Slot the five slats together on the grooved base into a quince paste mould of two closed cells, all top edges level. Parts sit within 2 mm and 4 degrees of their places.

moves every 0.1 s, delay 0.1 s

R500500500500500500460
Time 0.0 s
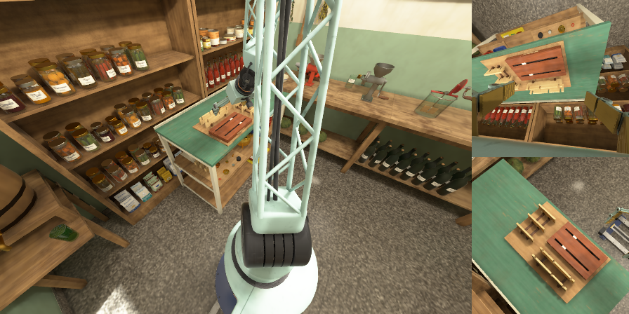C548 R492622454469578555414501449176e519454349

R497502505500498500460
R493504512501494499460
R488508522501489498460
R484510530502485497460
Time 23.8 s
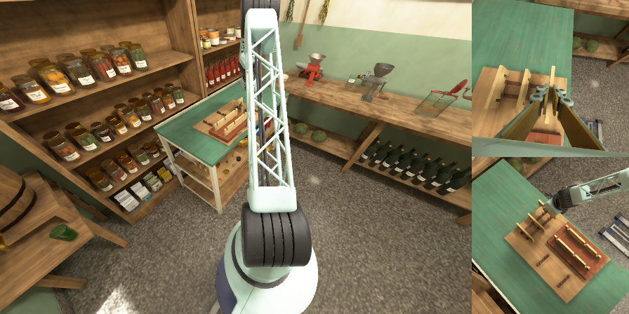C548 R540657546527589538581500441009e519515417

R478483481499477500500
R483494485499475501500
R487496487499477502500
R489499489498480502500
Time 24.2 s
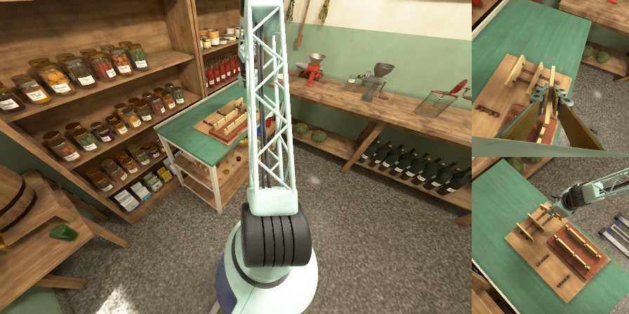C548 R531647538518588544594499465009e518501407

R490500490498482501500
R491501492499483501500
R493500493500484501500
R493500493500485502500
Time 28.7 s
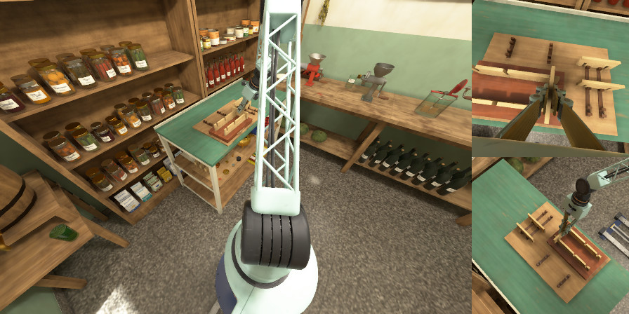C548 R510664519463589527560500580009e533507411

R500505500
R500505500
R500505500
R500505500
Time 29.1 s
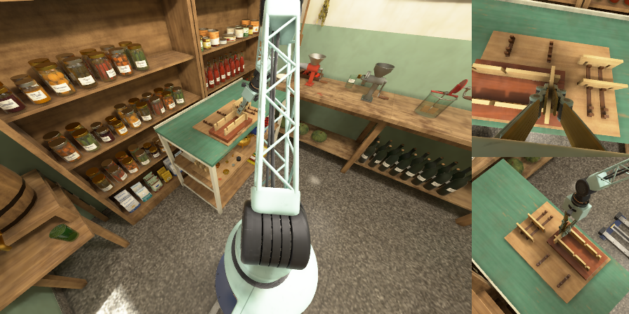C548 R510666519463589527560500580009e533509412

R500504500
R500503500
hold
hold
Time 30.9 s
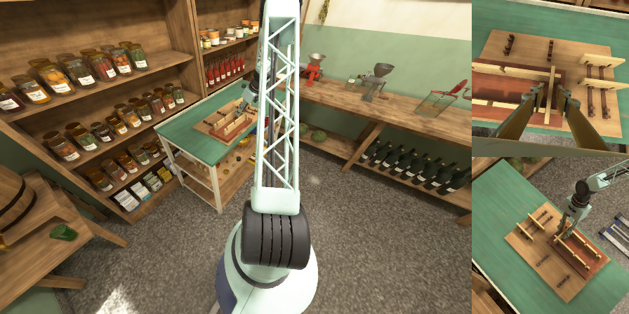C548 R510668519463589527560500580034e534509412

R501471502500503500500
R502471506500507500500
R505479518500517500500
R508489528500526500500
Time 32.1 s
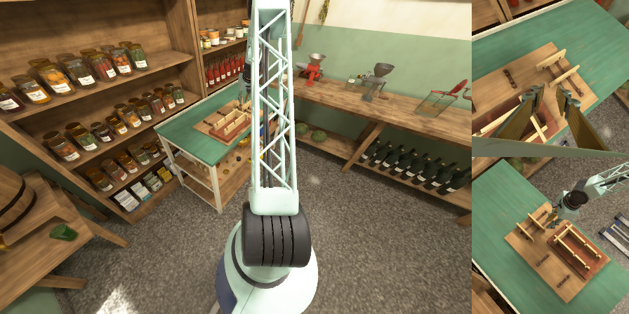C548 R517654539491589545598501518034e524504409

R503501512501515499500
R504499512501515499500
R505500513501516499500
R505501515501517498500
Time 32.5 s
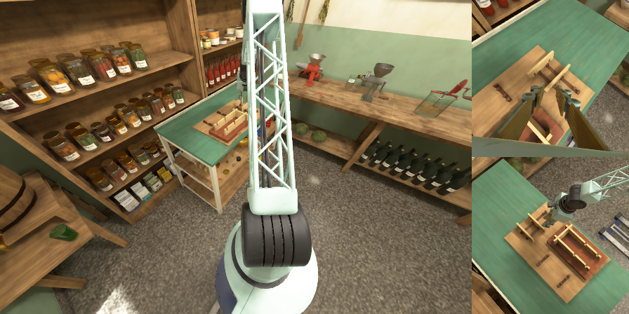C548 R518654544501589546600501495034e520507411

R504501516500519498500
R505500519501521499500
R508502524501524498500
R509506528501527498500
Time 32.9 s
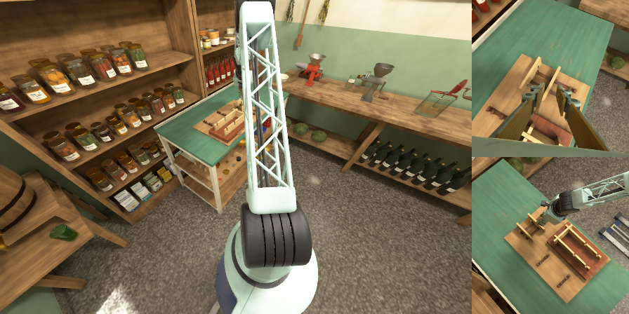C548 R521654552514589544594501467034e514513415

R508514526501523498500
R507520518501515498500
R504521510502508498500
R501517504
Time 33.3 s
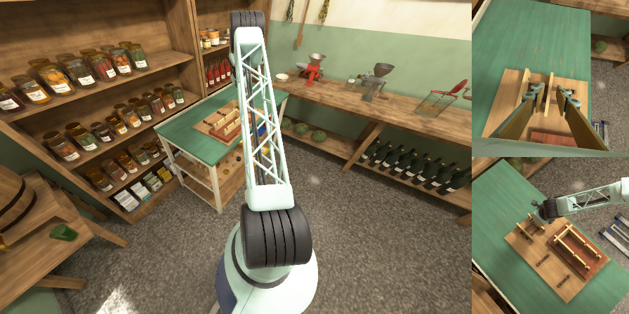C548 R524660561526589537581500441034e510530424

R500509501
hold
hold
hold
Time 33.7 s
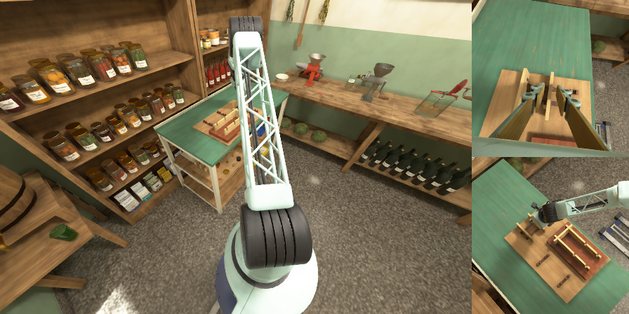C548 R524664561528588538580500440034e509534426

R500507500
R500515500
R500521500
R500520499
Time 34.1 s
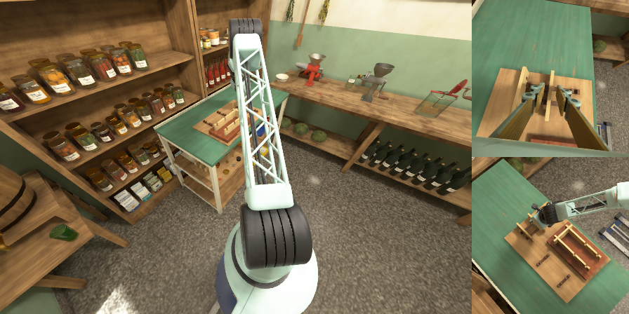C548 R524668561528588538580500440034e509535426

R500515499
R500510500500500500466
R500505500
R500502500
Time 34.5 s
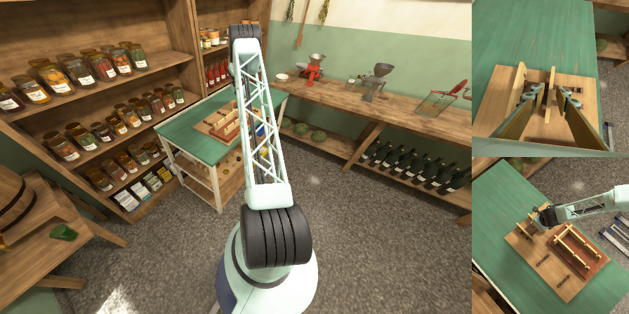C548 R524674561528588538580500440030e509539428

hold
hold
hold
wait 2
R500489500
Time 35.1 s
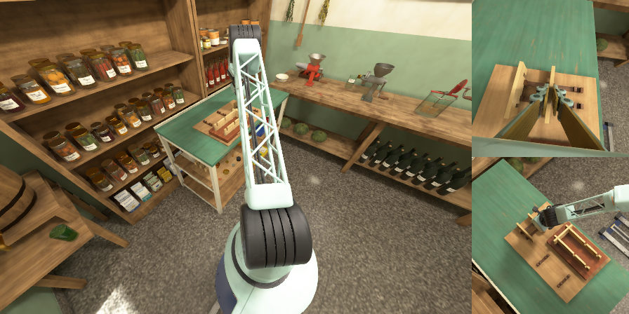C548 R524674561528588538580500440009e509539428

R500477500
R499463497
R497458494
R491455482499498500500
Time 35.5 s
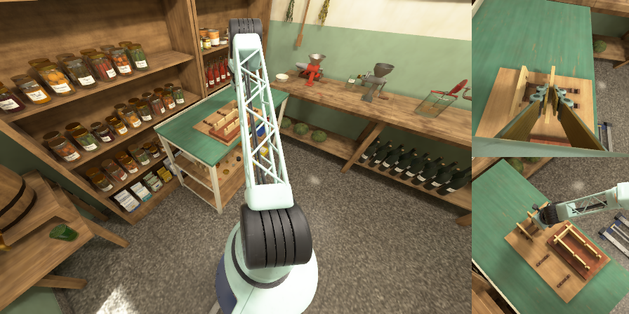C548 R524666561528588539580501440009e509533425

R485458469498495500500
R481470459497486501500
R480483456495477502500
R482494459493475503500
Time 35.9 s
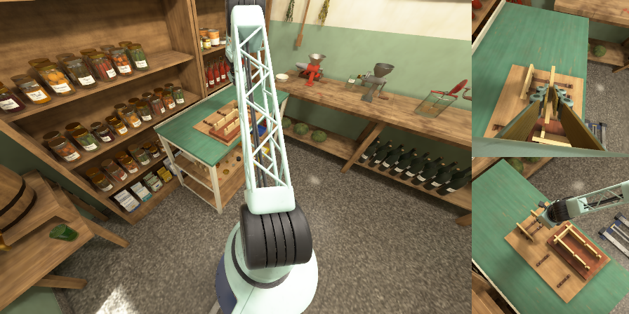C548 R518648549524588541586500450009e508512414

R485498465493476503500
R487501471494478502500
R488501473495479502500
R488500474496479501500
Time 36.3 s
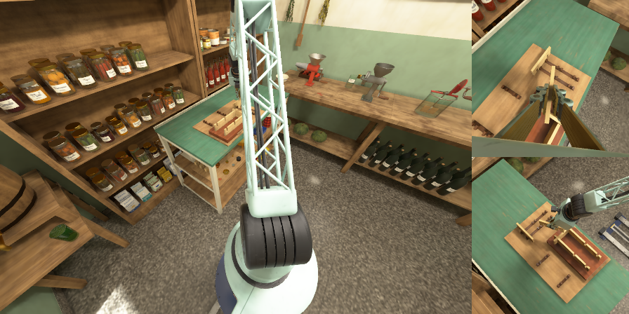C548 R510647534508590542599499483009e511498404

R489501476497479501500
R490501477497480501500
R490501478498481501500
R490500479499481501500
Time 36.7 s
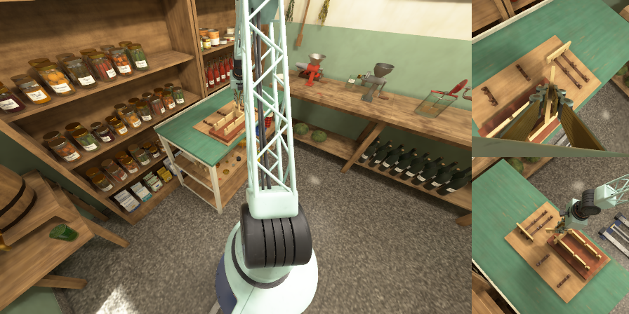C548 R505647523496592540599499514009e514492399

R490501478499482502500
R490501478499482502500
R489500478500481502500
R489501478501481502500
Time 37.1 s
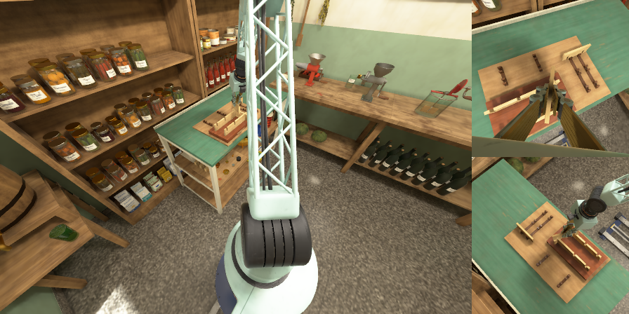C548 R501647513485591538592499540009e517488396

R489501477501482502500
R488500474501481503500
R486500470501480503500
R486504471501481503500
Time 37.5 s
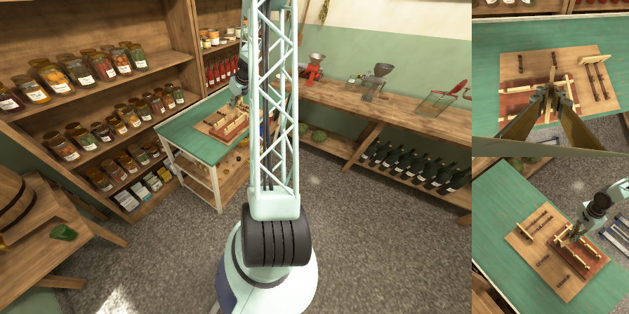C548 R496647503474590535578498563009e519484392

R486508474500483503500
R491511484500488503500
R497513493
R500510499
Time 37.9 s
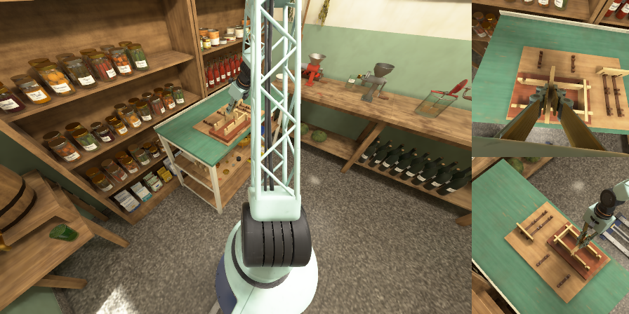C548 R490649492464588530561499579009e521484391

hold
hold
R500500500
hold
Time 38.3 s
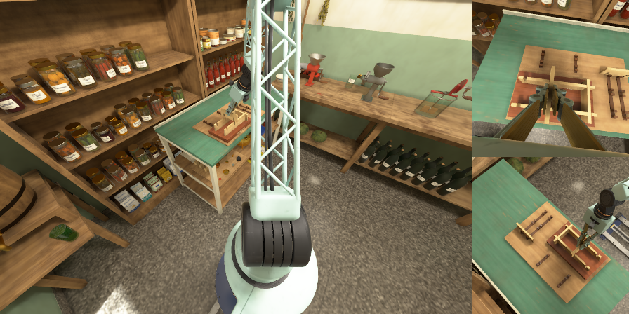C548 R490651492462588529560500580009e522485393

hold
R500500500
R500502500
R500505501
R500506501
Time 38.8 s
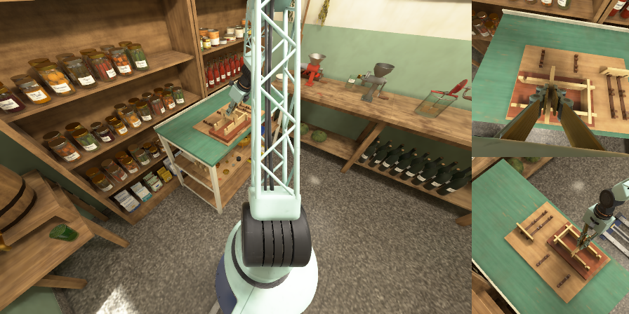C548 R490652492462588529560500580009e521486393

R500505500
R500505499
R500505500
R500506500
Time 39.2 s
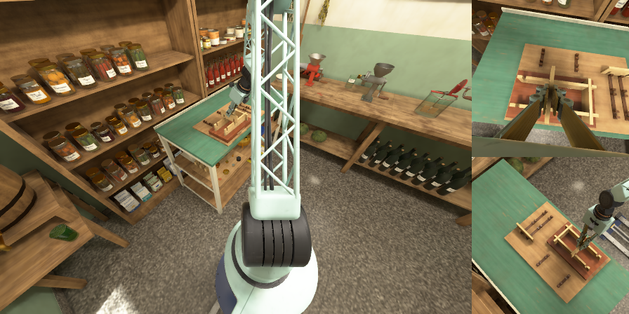C548 R490654492462588529560500580009e521487395

R500505500
R500505500
R500505500
R500506500
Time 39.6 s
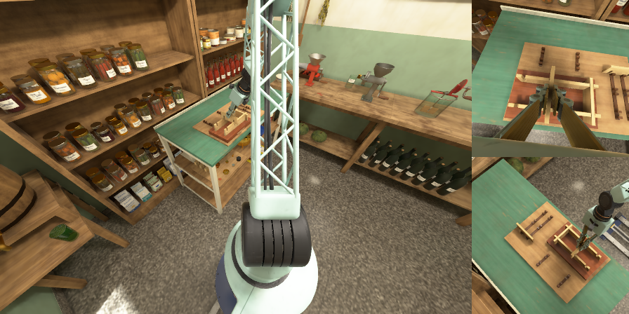C548 R490657492462588529560500580009e522488396

R500506500
R500505500
R500504500
R500505500
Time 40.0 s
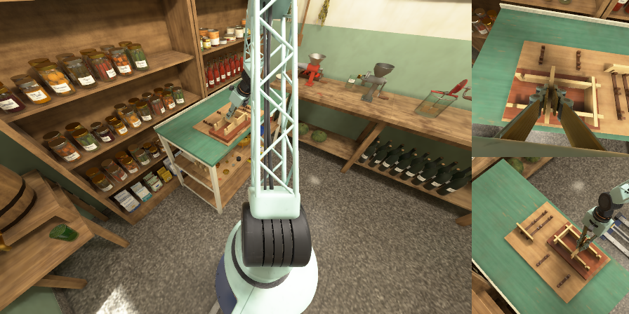C548 R490659492462588529560500580009e521490397

R500506500
R500506500
R500505500
R500505500
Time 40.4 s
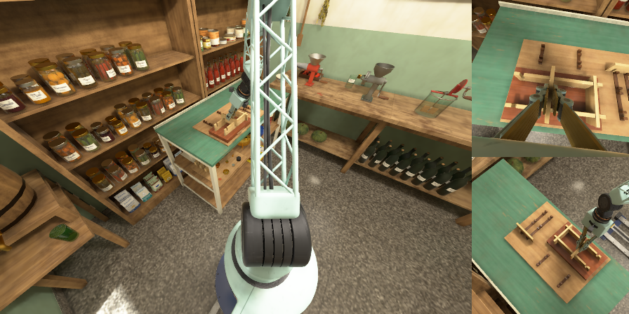C548 R490662492462588529560500580009e521491399

R500505500
R500505500
R500505500
R500505500
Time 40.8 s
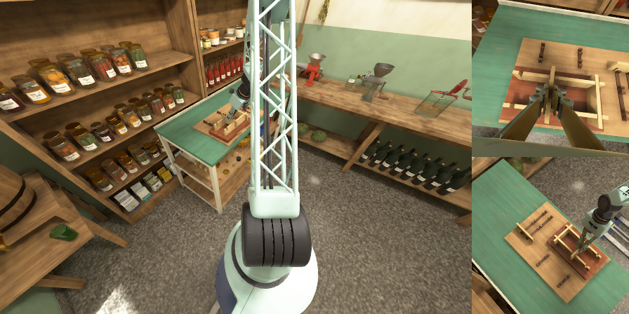C548 R490664492462588529560500580009e521493400

R500505500
R500505500
R500506500
R500506500
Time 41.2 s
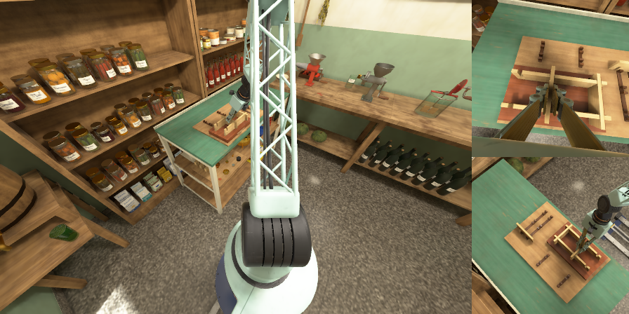C548 R490666492462588529560500580009e521494401

R500505500
hold
hold
hold
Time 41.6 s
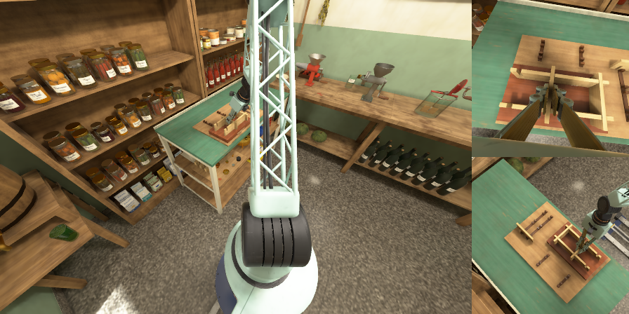C548 R490668492462588529560500580009e521495402

R500500500
hold
hold
hold
R500500500500500500525
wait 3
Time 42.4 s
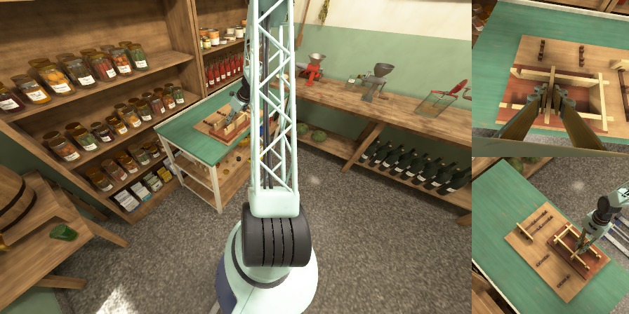C548 R490668492462588529560500580024e522495402

hold
hold
R500491500
R500481500
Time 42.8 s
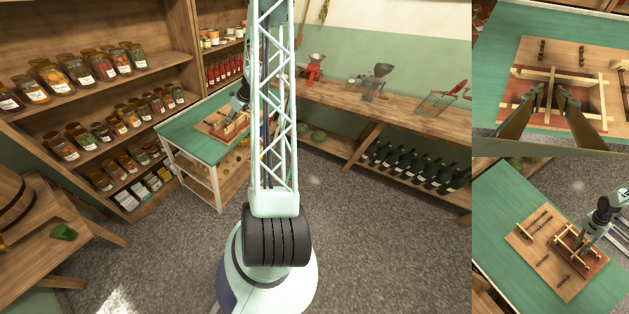C548 R490668492462588529560500580034e522495402

R501472502499501500500
R501470508498503500500
R504478522496507501500
R507489537494512502500
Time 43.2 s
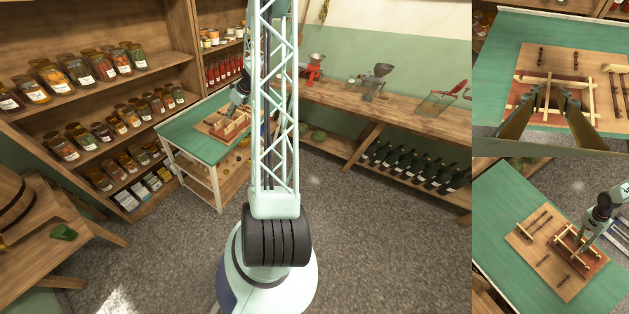C548 R490656495463588529563501578034e521489397

R508499543493514503500
R507500541493515502500
R506500538493517500500
R505501536494517499500
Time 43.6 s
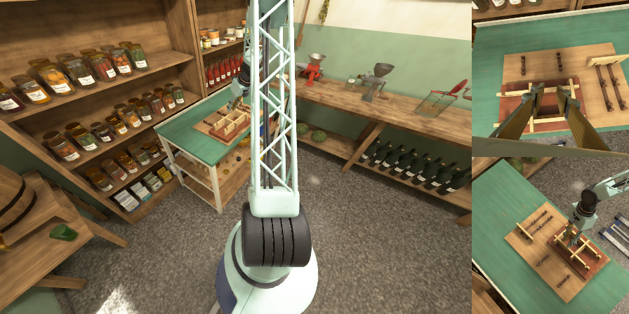C548 R494654512466591525578512562034e522496403

R505501535495517498500
R506500534496518497500
R505501533497519496500
R505501532497520495500
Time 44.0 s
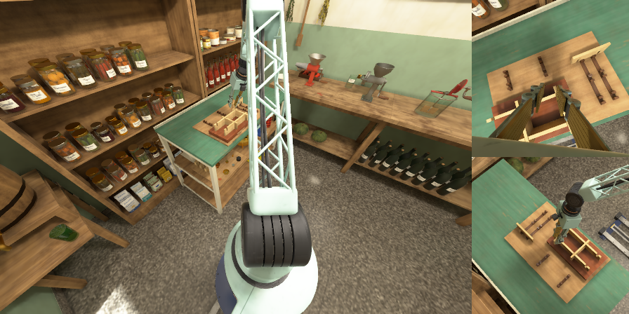C548 R497654526475594523591514538034e519505410

R505501532498520495500
R505501533500521494500
R506501532501522493500
R505501533502522493500
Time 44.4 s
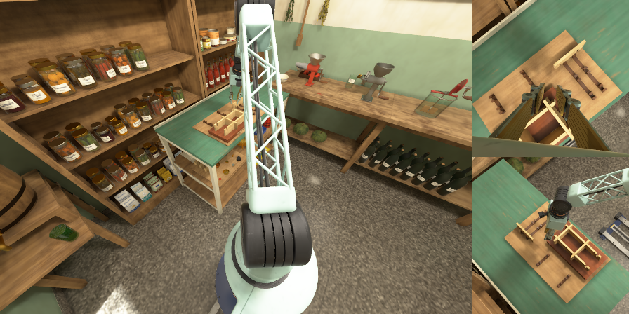C548 R499654540489597524599509508034e514515416

R505502534504523493500
R506501536506523492500
R506501538508524492500
R506502539510524492500
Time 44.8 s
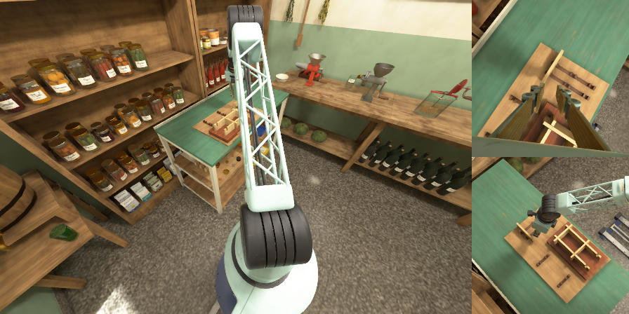C548 R502654555507596527597500474034e508527422

R507504540513523493500
R506508540514521494500
R504516530511515495500
R503523519507509496500
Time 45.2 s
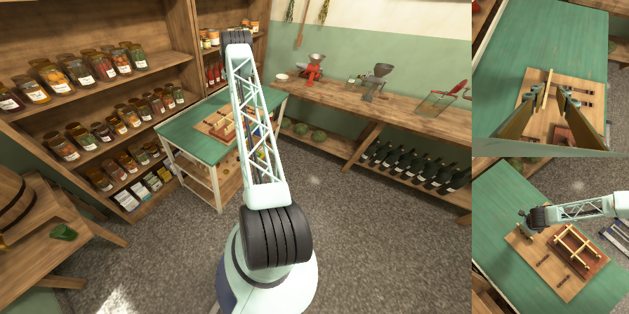C548 R505656571524591535583500444034e501544429

R502520509
R500515503
R499508500
hold
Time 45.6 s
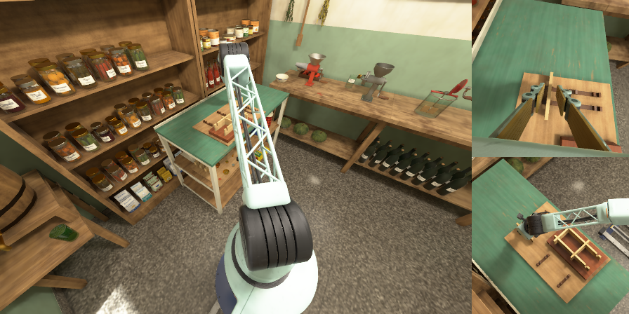C548 R506663575528589537580500440034e499554432

hold
hold
R500508500
R500515500
